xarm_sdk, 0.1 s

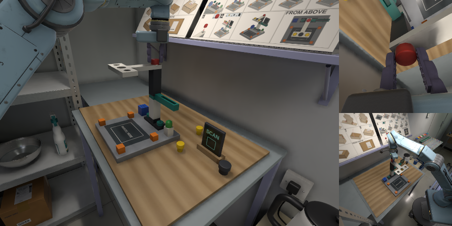R 640 -180 296, 0 0 -100, -47 88 0, 29. Camera 43 -358 392, 87 19 -44, 24 -97 5
arm.set_servo_cartesian([640.2, -179.6, 296.4, 179.8, 0.1, -151.9])
arm.set_gripper_position(346)

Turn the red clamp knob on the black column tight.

arm.set_servo_cartesian([634.6, -181.1, 296.4, 179.8, 0.1, -178.3])
arm.set_gripper_position(325)
